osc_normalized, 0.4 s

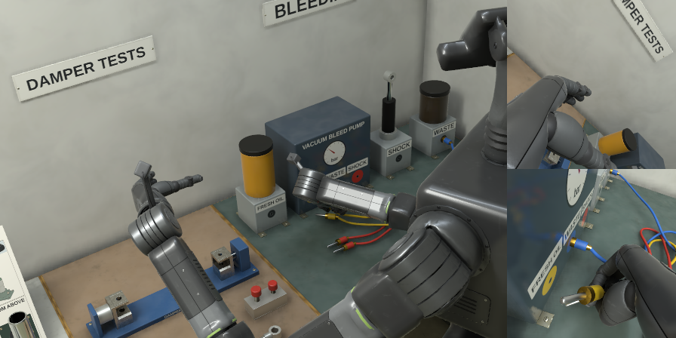R 534 -326 34, 37 -17 -92, -40 -92 1, 0, tips 12 58 100, 24 28 93, 7 46 63, -10 43 55, -22 42 50. L 589 142 387, 14 -97 -17, -96 -18 21, 96, tips 15 12 123, 21 -106 124, 4 -106 125, -13 -107 122, -28 -104 102. Base. Camera -274 889 1124, 55 -63 -54, -79 -61 -8

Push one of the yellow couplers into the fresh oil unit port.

[0.000, 0.000, 0.000, 0.000, 0.000, 0.000, 1.00, 0.000, 0.000, 0.000, 0.000, 0.000, 0.000, 0.000, 0.000, 0.000, 0.000, 0.000, 0.000, 0.000, 0.000, 0.000, 0.000, 0.000, 0.000, 0.000, 0.000, 0.000, -1.00, 0.000, 0.000, 0.000, 0.000, 0.000, 0.000, 0.000, 0.000, 0.000, 0.000, 0.000, 0.000, 0.000, 0.000, 0.000, 0.000, 0.000, 0.000]
